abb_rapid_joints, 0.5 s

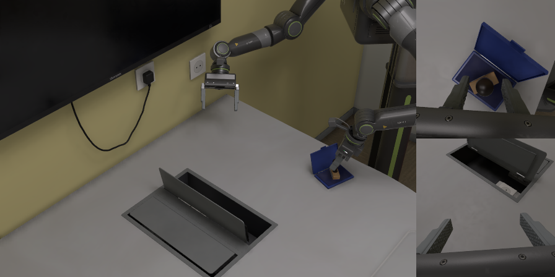R joints 49 -17 40 -139 67 -80, 608 179 271, 5 77 -64, 100 0 8, 105. L joints -41 46 121 46 -54 -21, 221 391 178, 30 -17 -94, -50 -87 0, 50. Torso joints 801. Camera 687 1870 1497, -2 -78 -63, -100 4 -2
T_ROB_R: MoveAbsJ [48.7,-17.2,39.9,-139.4,67.0,-80.0], vmax, fine, tool0;
T_ROB_R: g_MoveTo 105.4;
T_ROB_L: MoveAbsJ [-41.1,45.9,120.9,45.8,-53.8,-20.9], vmax, fine, tool0;
T_ROB_L: g_MoveTo 49.8;
Set_torso [801.3];

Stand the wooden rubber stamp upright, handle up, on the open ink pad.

T_ROB_R: MoveAbsJ [48.7,-17.1,39.8,-139.3,66.9,-80.0], vmax, fine, tool0;
T_ROB_L: MoveAbsJ [-55.2,72.1,131.8,43.6,-37.5,3.1], vmax, fine, tool0;
